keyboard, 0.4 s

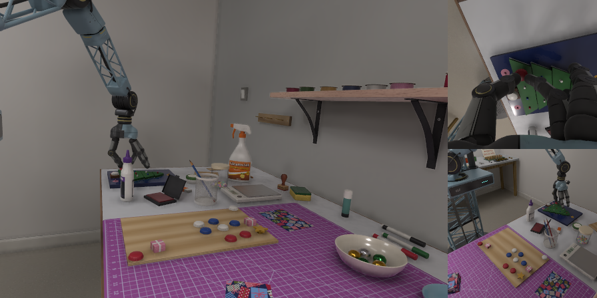R -427 281 1229, 0 100 0, 99 0 17, 6, tips 0 -15 176, 30 98 175, 0 14 178, -30 104 173. Camera 344, 1 15 99, 100 -7 0

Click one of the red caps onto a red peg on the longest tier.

> f3 x6
